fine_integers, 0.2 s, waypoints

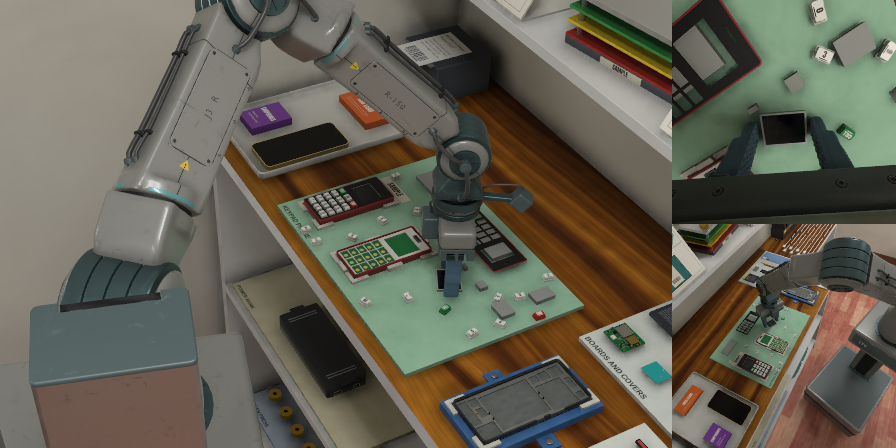R 315 -443 22, 0 1 -100, -98 21 0, 51. Base. Camera -818 -54 1094, 76 -15 -64, -19 -98 0
31536,-44334,2167,-19752,24386,73,5125,0,0,0

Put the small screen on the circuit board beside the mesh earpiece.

31560,-44232,2055,-19794,24437,-14,4025,-3,0,2
